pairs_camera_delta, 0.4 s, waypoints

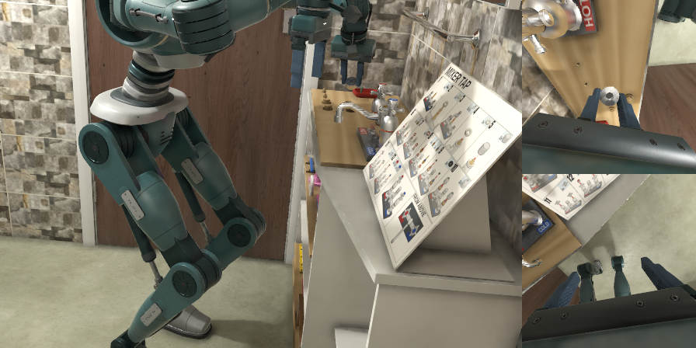R 94 -198 1103, -7 92 38, -41 32 -85, 110. L 253 -262 1516, 7 76 64, -92 -21 34, 31. Base. Camera 1204, 7 -92 -38

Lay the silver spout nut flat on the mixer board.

R: position x=+0 y=+0 z=+0 | L: position x=+0 y=+25 z=+37 rotation rx=+13.9 ry=+22.2 rz=-1.4 grip=-10 | base forward=+0 left=+0 turn_left=+0.0
